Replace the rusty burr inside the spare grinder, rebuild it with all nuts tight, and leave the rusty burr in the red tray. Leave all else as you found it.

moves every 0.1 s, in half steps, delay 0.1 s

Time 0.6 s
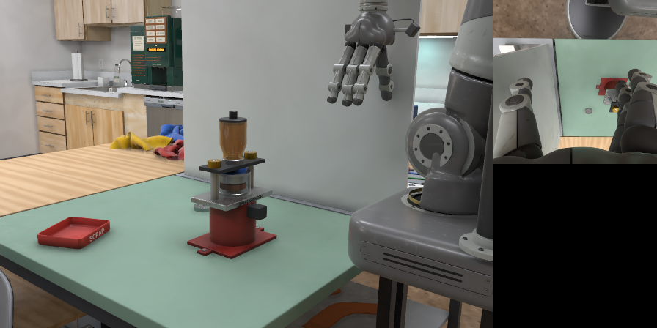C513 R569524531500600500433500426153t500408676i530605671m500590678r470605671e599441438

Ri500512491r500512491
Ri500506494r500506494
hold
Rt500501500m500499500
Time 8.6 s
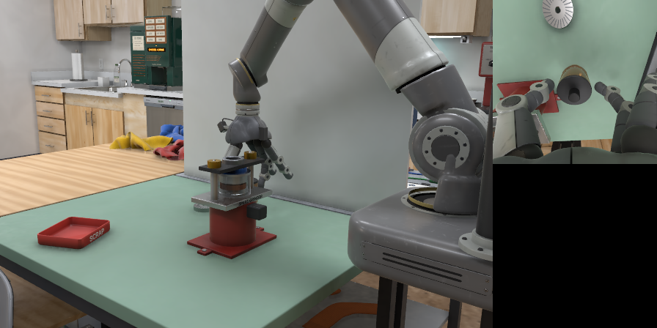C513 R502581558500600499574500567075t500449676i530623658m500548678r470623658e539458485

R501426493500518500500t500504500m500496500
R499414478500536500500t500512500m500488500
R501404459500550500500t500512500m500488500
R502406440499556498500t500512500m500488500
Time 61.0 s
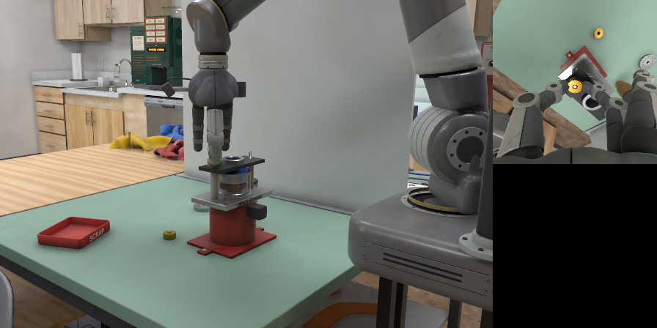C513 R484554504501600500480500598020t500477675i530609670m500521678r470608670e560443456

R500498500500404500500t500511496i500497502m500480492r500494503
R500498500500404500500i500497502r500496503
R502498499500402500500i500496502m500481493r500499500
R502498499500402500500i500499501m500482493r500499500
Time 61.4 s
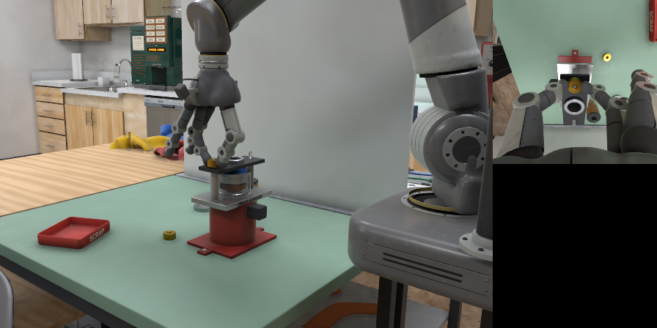C513 R484554504500600500419500559020t500477675i530606671m500521678r470604673e561443457

R500498500500404500500t500510497i500499500r500503498
R500498500500404500500i500499501
R500498500500402500500i500501499
R500498500499404498500m500483494
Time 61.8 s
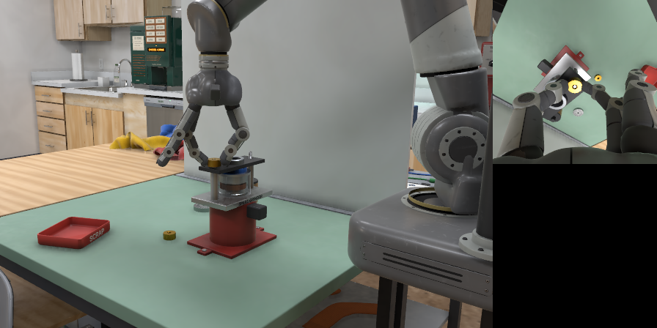C513 R484554504500600500401500488021t500477675i530602674m500521678r470604673e562443458

R502498499499404498500t500510497m500484494
R502498499500404500500t500509497i500505497
R502498499498402501500m500485495
R500498500500402500500m500486495
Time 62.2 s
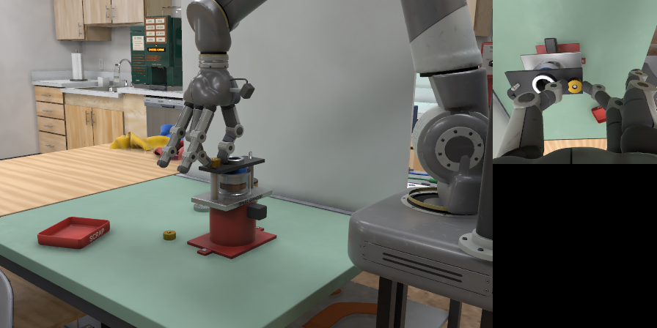C513 R485554504500600500435500424021t500477676i530604673m500521678r470606672e562442459

R500498500500404500500t500507498i500502499m500489496
R502498499500404500500t500503499i500499501m500496498r500501500
R500498500500404500500t500499500i500497502m500501500e498500496
R500498500500428500500t500498500m500502500
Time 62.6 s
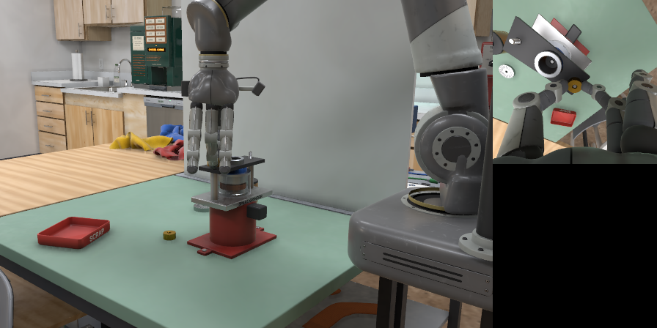C513 R485553504500600500504500400022t500476676i530607671m500522678r470606672e562442460

Rt500497500m500503500r500500501
R500498500500520500500t500496500m500504500
R500494500500564500500t500495500i500509494m500505500r500508495
R500492500500588500500t500497500i500512492m500503500r500508494
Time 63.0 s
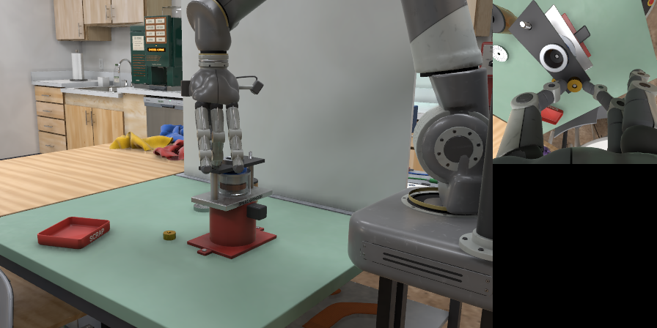C513 R484553504500600500513500401029t500473676i530605672m500525678r470606671e562442460

R500494500500596500500i500516488r500514489
R500498500500596500500
R500500500500596500500i500509493
R502500499500596500500i500505495
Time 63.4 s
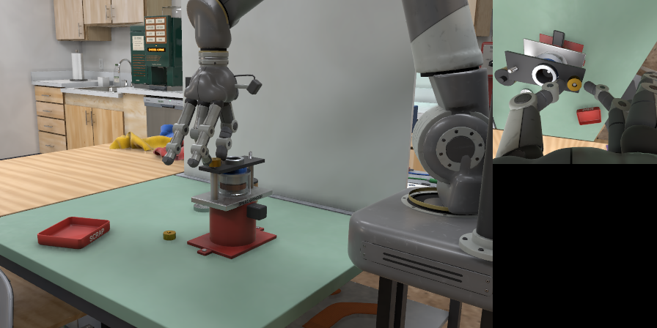C513 R484552504500600500443500418034t500470676i530620661m500527678r470615665e562442459

R502500499500596500500i500504496r500504496
R500500500500596500500i500505496r500505496
R500502500499596498500i500505496
R500504500500596500500
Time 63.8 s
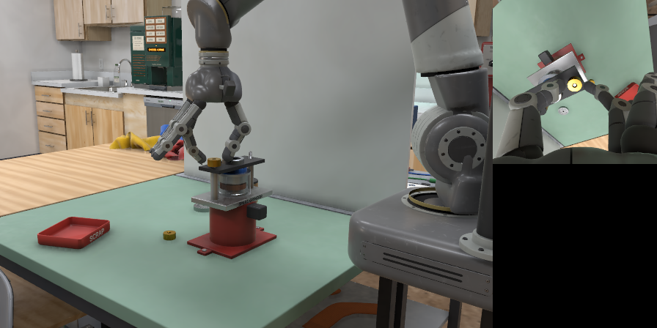C513 R484552504500600500403500478034t500470676i530622659m500527678r470617664e562442458

R500506500500596500500r500505496
R502506499500596500500r500505495
R500504500500596500500
R500502500500594500500e493500490
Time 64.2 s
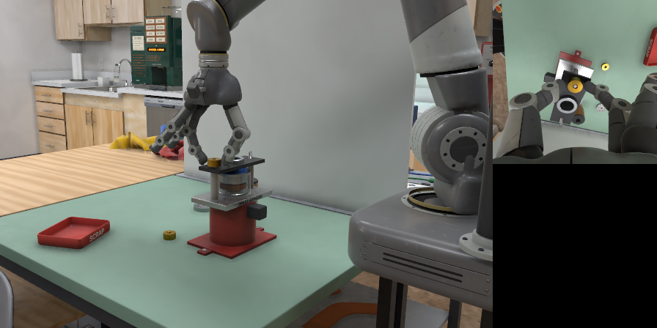C513 R485553504500600500413500549034t500470676i530623658m500527678r470622659e561443458

R500500500500594500500
R499500498500596500500t500502500m500498500
R501500502500596500500t500505500m500494500
R501500502500596500500
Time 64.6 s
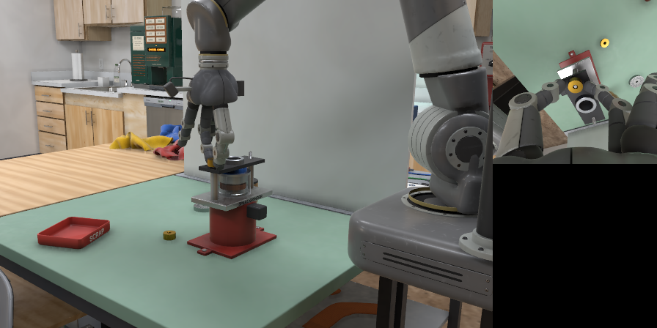C513 R484553504500600499469501595032t500471676i530623658m500526678r470624657e560443456

R500500500500580500500t500505500m500495500
R499500498500542500500t500505498i500501499m500492497r500499501
Rt500511496i500497502m500481493r500495504
Rt500517493i500493505m500472487r500493506
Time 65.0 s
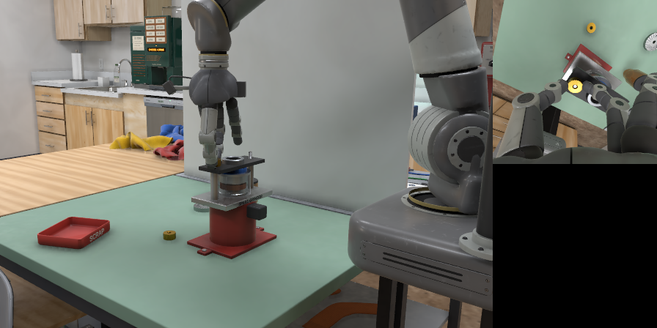C513 R484553504500600500515500599024t500476676i530623659m500522678r470624657e560443456

R502500499i500491507m500473488r500492506
R502498499500484500500t500515495i500494505m500476490r500492506
R502496499500446500500t500517494i500497502m500473488r500492506
R502496499500414500500i500499501m500472488r500492505
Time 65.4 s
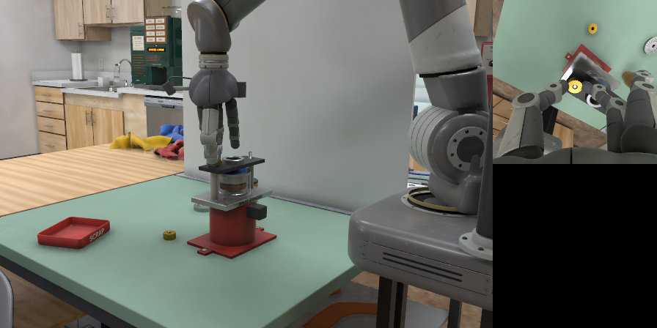C513 R484554504500600500505500600021t500477675i530610669m500521678r470615664e560443456

R502496499500404500500r500492505
R502496499500402500500t500516494i500497502m500473489r500492505
R502496499500402500500t500515494i500498501m500474489r500492504
R500496500500402500500r500492504
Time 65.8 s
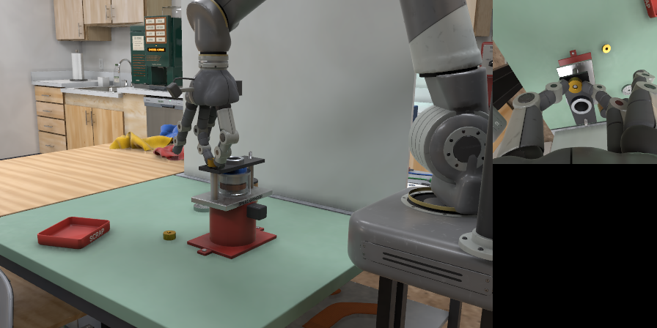C513 R485554504500600500437500578021t500478675i530608670m500521678r470605671e561443457

R500496500500402500500t500514495i500498501m500475490r500493504
R500496500500404500500i500496502
R500496500498404501500r500495503
R500496500498404501500t500513495i500496502m500476490
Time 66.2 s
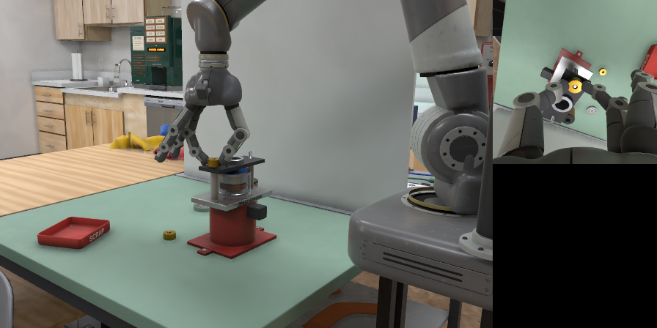C513 R485553504500600500401500514021t500477675i530605672m500521678r470598675e561442458

R500496500500402500500i500496502m500477491
R500496500500402500500i500496502m500478491
R500496500500404500500t500512496i500496502m500479492
R502498499500404500500i500496502
